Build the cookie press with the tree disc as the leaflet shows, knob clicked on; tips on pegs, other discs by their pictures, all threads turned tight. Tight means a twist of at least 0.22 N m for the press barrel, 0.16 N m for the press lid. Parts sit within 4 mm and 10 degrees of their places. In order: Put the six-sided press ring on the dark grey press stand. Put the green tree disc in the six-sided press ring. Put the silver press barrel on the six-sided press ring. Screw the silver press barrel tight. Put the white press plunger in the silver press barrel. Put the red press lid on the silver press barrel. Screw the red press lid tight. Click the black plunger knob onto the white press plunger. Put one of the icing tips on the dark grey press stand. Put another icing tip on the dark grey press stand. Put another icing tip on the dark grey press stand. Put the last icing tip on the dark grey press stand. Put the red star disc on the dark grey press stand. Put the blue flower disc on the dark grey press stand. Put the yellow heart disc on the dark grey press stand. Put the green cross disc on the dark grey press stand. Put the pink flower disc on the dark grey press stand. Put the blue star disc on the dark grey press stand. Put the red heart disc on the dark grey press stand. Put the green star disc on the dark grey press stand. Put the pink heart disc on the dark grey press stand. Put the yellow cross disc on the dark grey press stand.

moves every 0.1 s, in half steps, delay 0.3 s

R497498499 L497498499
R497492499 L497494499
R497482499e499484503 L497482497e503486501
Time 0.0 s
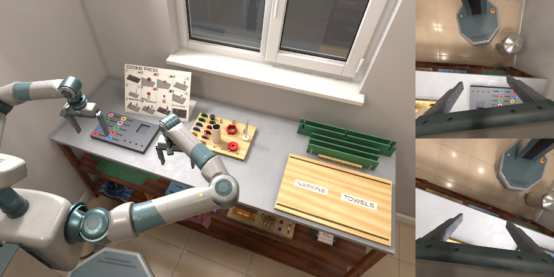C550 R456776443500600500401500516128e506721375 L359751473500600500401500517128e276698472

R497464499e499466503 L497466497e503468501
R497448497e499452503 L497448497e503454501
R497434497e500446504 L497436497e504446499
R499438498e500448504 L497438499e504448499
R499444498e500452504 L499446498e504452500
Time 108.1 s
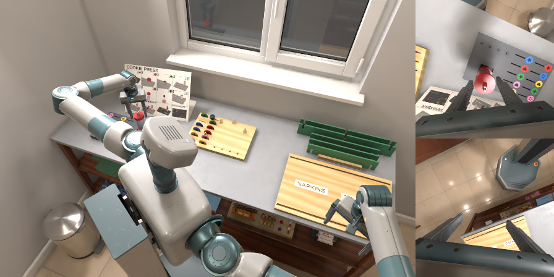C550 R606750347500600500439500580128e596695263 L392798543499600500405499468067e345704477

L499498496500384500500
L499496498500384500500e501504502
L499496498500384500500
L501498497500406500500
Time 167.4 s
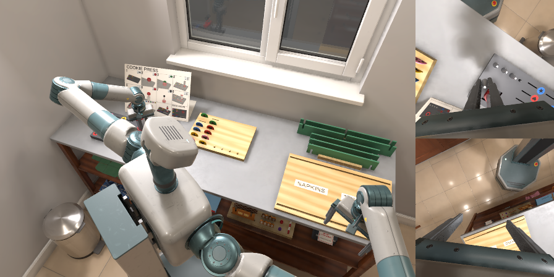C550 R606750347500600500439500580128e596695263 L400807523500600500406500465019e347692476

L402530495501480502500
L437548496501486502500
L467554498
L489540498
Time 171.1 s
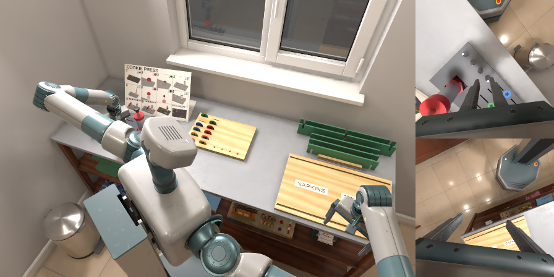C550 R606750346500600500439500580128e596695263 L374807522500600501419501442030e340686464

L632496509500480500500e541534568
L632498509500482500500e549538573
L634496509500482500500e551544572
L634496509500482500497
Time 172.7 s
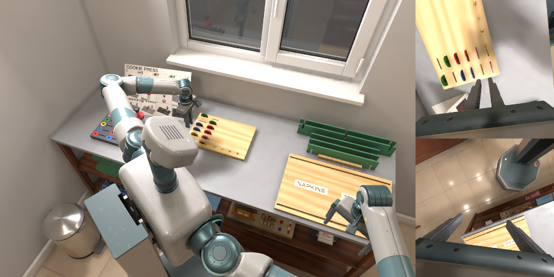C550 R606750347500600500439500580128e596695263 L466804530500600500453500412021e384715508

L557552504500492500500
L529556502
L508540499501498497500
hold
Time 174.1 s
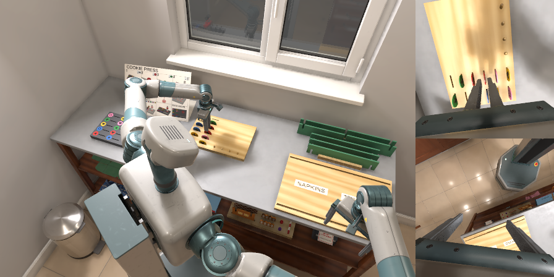C550 R606750346500600500439500580128e596695263 L488815532500600500463500407018e407725515

L500524500500500500500
hold
L499500498500500500500
hold
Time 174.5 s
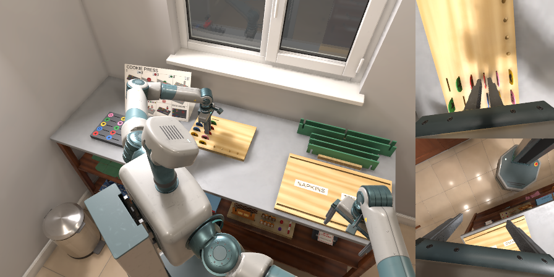C550 R606750347500600500439500580128e596695263 L488822532500600500463500407018e408728515

L499498498500500500482
hold
hold
hold
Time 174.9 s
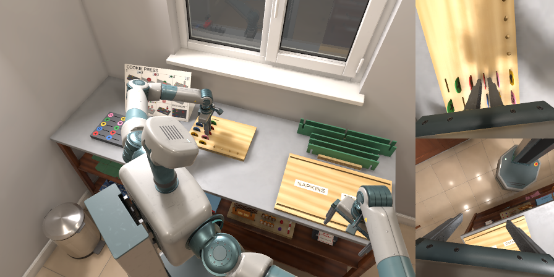C550 R606750346500600500439500579128e596695263 L488822531500600500463500407002e409728515

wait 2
L497468499
L493438498
L471414496
L441412491
L410432488
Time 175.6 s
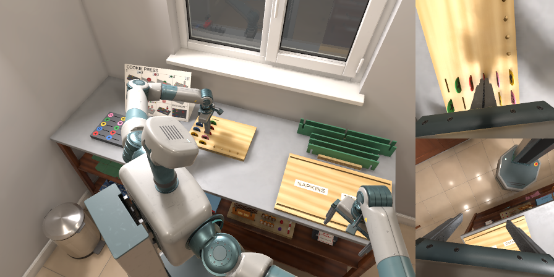C550 R606750347500600500439500580128e596695263 L488820531500600500463500407001e408726515

L385462484
L371484483
L366494481
L368496480
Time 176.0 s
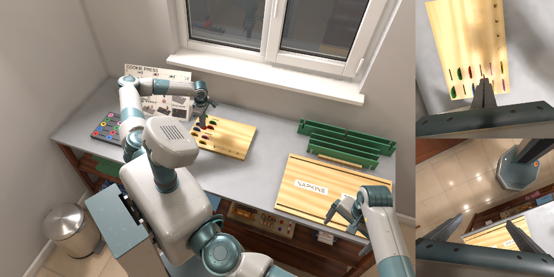C550 R606750346500600500439500579128e596695263 L480807530500600501463501407001e398721513

L368496480
L369496482
L367496482e412446437
L366496487e419450435
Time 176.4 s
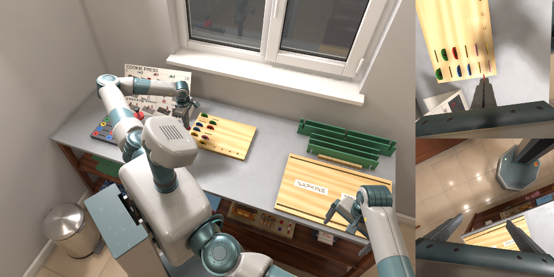C550 R606750347500600500439500580128e596695263 L454805527500600500463501407001e374710502

L365496489e424452431
L366498491e433452431
L365498494e439454431
L366496498500498500500e446454433
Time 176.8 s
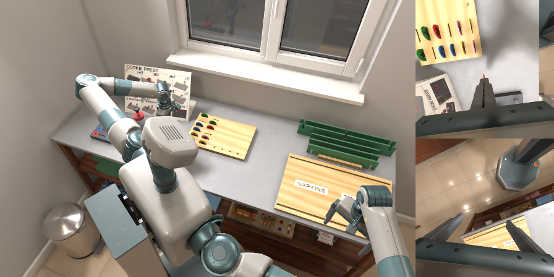C550 R606750347500600500439500580128e596695263 L430805524500600500463500407001e358700490

L366496502e451458433
L367496504e460466440
L367496506e463472442
L367496510e470476449
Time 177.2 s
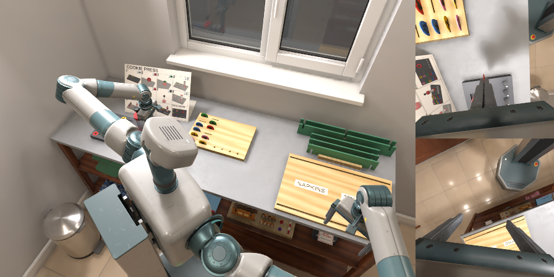C550 R606750347500600500439500580128e596696263 L406805524500600500463500407001e348692478

L368496512e474482454
L367496517e475494458
L368496518
L368496518
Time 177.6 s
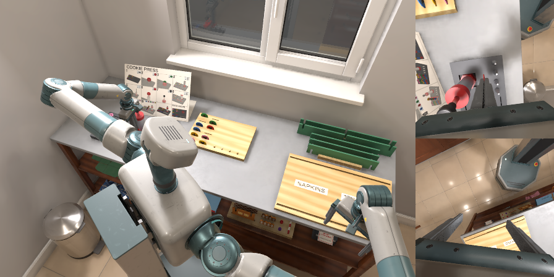C550 R606750347500600500439500580128e596695263 L386804525501600500463500407001e343688470

L368496518
L368496518
L372500517e488524485
L385518514e492536495
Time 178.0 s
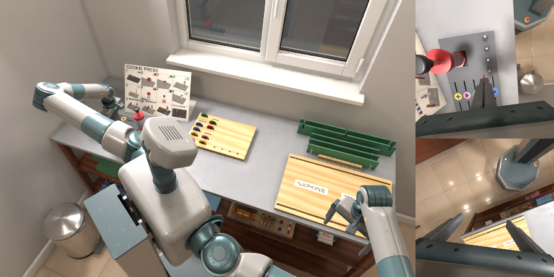C550 R606750347500600500439500580128e596696263 L359804529501600500463500407001e338688462

L408536512
L441552508
L470556505
L490538502
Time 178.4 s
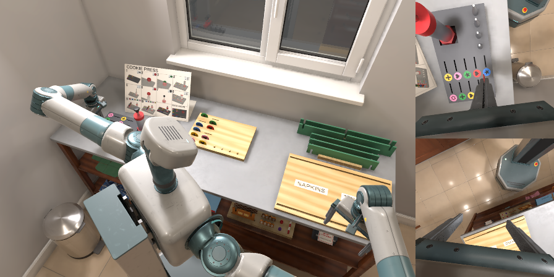C550 R606750347500600500439500580128e596696263 L339805532501600500464500407001e336692460

L497518499
hold
hold
hold
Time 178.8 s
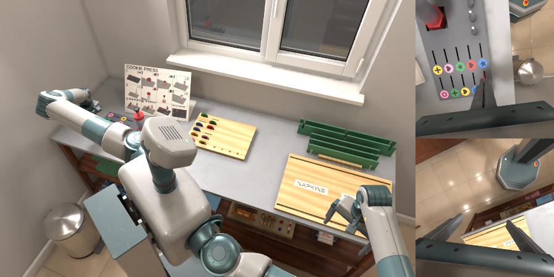C550 R606750347500600500439500580128e596696263 L332814533501600500463500407001e337698463

hold
hold
hold
L502502495
L504506494
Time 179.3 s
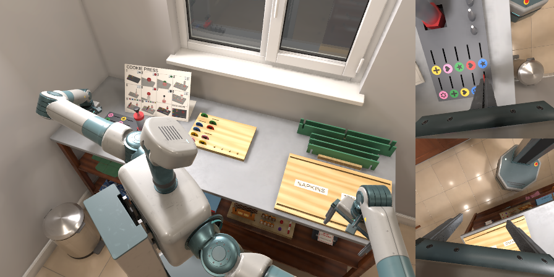C550 R606750347500600500439500580128e596696263 L332815533500600500464500407001e337698464

L504516494
L501522497
L499526498
L499526498
L502518499
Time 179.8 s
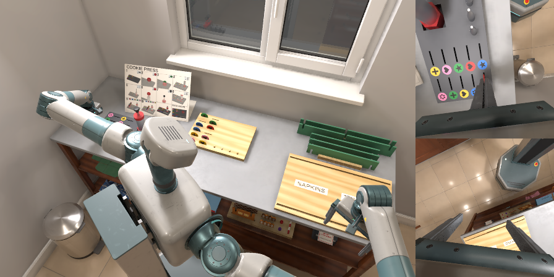C550 R606750347500600500439500580128e596696263 L332817532500600500464500407001e338699464

hold
L499500498
hold
hold
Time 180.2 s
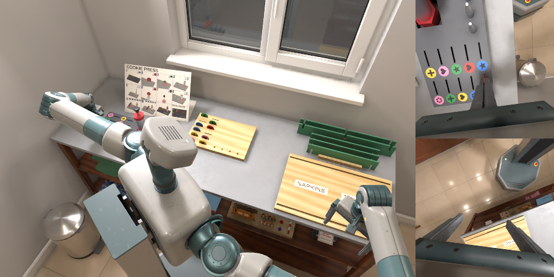C550 R606750347500600500439500580128e596696263 L332821532500600500463500407001e338701466

hold
L499498498500500500513
hold
hold
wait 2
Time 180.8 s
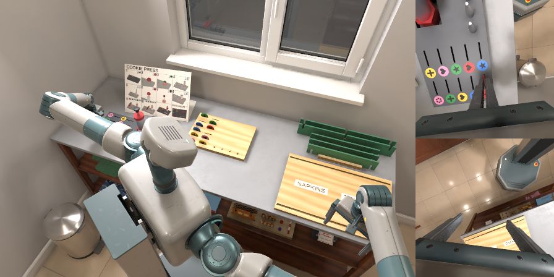C550 R606750347500600500439500580128e596696263 L332821532500600500464500407014e338701466

hold
L501468497
L507438495e489468476
L531418490e487450466
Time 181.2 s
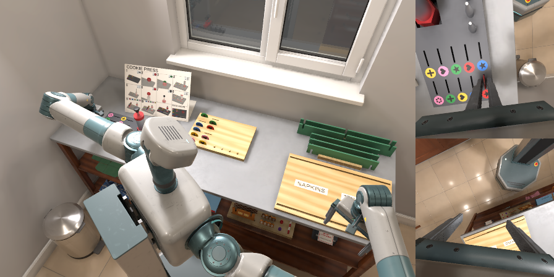C550 R606750347500600500439500580128e596696263 L332821532500600500464500407014e338701466

L564422484e492446473
L597446478e499452485
L618472474
L629490472
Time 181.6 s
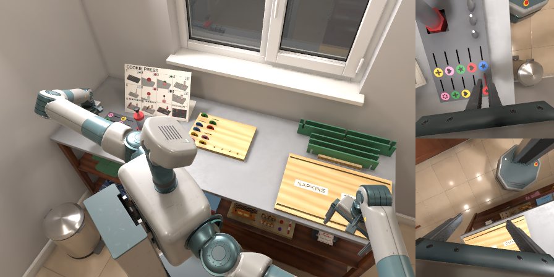C550 R606750347500600500439500579128e596695263 L335811532500600500464500407014e337696463

L630496471
L630496471
L630494471e517496528
L632494475e519506533
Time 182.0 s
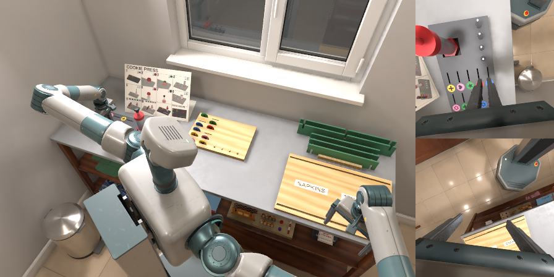C550 R606750347500600500439500580128e596695263 L359806527499600500463500407014e339687463

L634496481e522516541
L632496488
L633496494
L631496501
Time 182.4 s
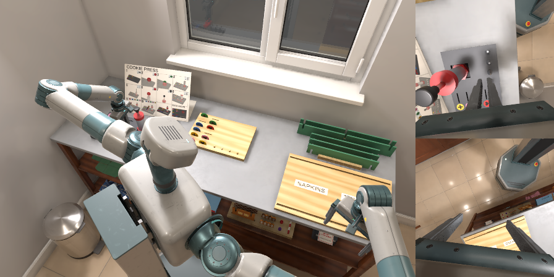C550 R606750347500600500439500580128e596695263 L380806523500600500464500407014e341686467

L632496509
L632496516
L631496523500500500503
L628496528
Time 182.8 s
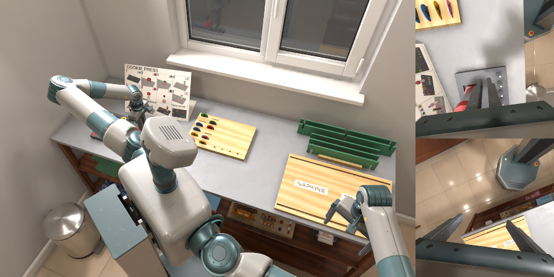C550 R606750347500600500439500580128e596695263 L403805523500600500464500407014e347691477

L627496535
L625494542
L625494546
L624494549
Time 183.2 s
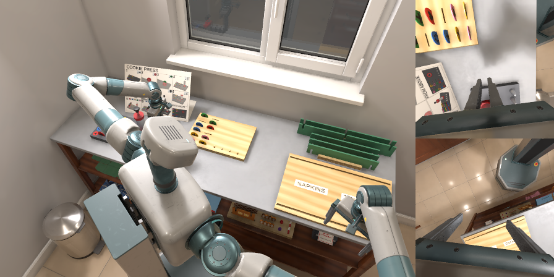C550 R606750347500600500439500579128e596695263 L427805528499600500464499407017e358699490

L624496549
L622496550e607546555
L619498549
L604514543
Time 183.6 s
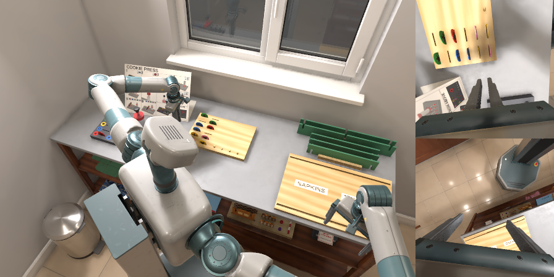C550 R606750347500600500439500580128e596695263 L452804537500600499464499407017e378712505

L586536535
L554552522
L526556512
L507540502
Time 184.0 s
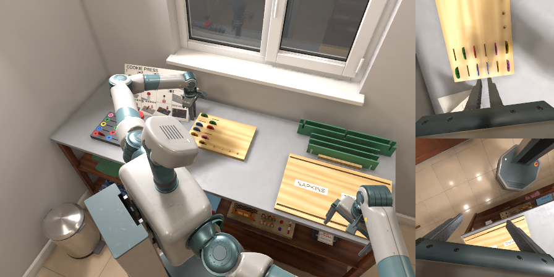C550 R606751347500600500439500580128e596695263 L471807546499600499464499407017e396719513

hold
hold
hold
hold
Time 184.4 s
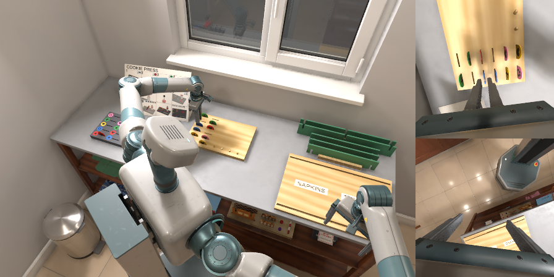C550 R606750347500600500439500580128e596695263 L475815547499600500464499407017e401723514

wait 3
L499514498
L500530500502502499500
L502540499
L500536500
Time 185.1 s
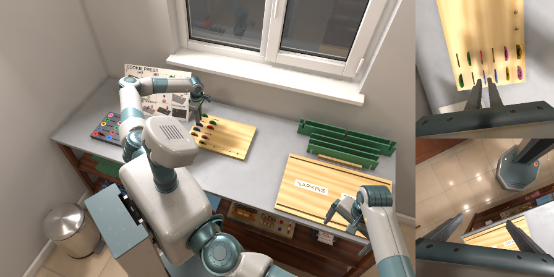C550 R606750347500600500439500580128e596695263 L475815547500600500464500407017e401723513

L500522500
L499510498
hold
hold
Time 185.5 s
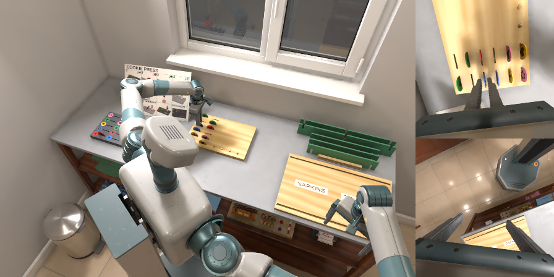C550 R606750347500600500439500580128e596695263 L475821547500600500463500407017e402726513

L499498498500500500483
hold
hold
hold
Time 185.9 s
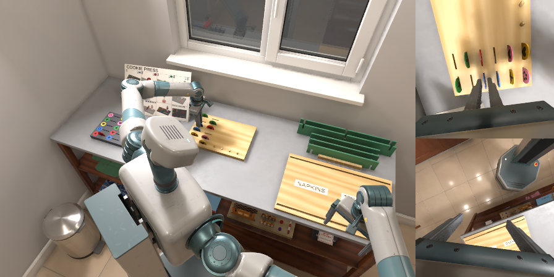C550 R606750347500600500439500579128e596695263 L475822547500600501463500407017e402726513

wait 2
L497468499
L492440501
L467422508
L434426517
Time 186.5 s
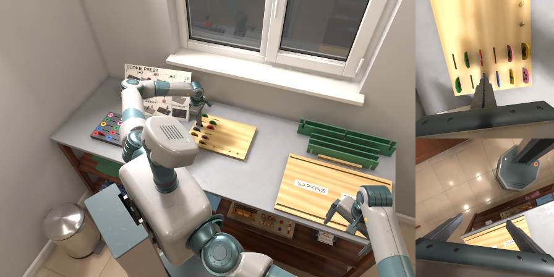C550 R606750347500600500439500580128e596695263 L475822547500600500463500407001e402726513

L404446524
L386470531
L375488533
L372494534
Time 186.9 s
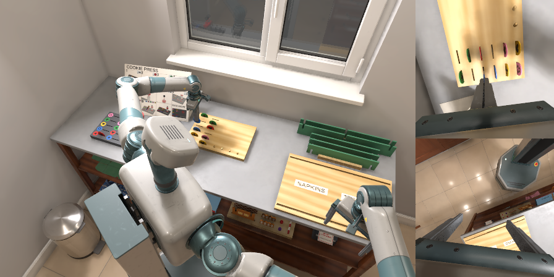C550 R606750347500600500439500579128e596695263 L468810549500600501463501407001e393719511

L372494534
L373494532
L371492528
L371492522
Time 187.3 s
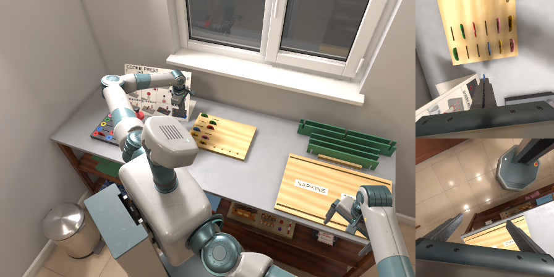C550 R606750347500600500439500580128e596695263 L447808555500600500463500407001e380714506

L369492516
L369492510
L368492503e450472464
L368492497500498500500e451474461
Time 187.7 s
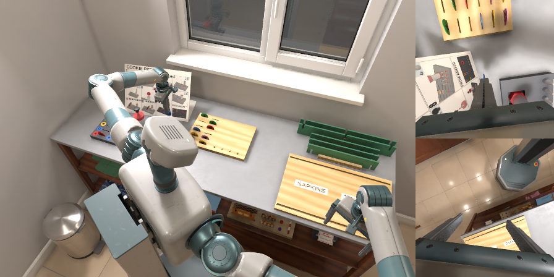C550 R606750347500600500439500580128e596695263 L427807560500600500463500407001e372709502

L370494490
L369492484
L371492477
L371492470
